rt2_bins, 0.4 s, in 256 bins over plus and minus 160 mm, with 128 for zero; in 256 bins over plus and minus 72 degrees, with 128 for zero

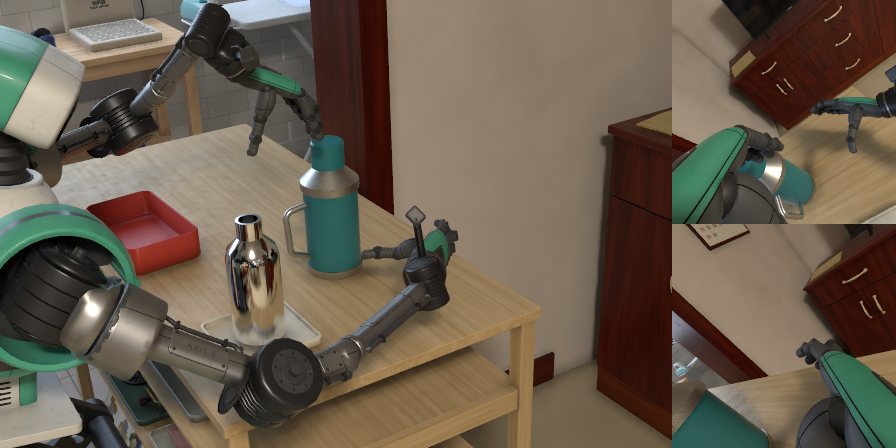R 679 4 119, -11 97 -22, 99 11 -1, 96, tips 15 -36 106, 21 129 107, 4 130 108, -13 131 105, -30 124 84. L 509 65 324, 0 0 -100, -100 0 0, 96, tips 15 12 123, 21 -106 124, 4 -106 125, -13 -107 122, -28 -104 102. Base. Camera -106 -1211 834, 43 79 -42, 86 -50 -6

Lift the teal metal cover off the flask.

0 123 181 130 128 127 133 0 128 128 128 128 128 128 128 128 128 128 128 128 128 128 128 128 128 128 128 128 128 0 128 128 128 128 128 128 128 128 128 128 128 128 128 128 128 128 128 128
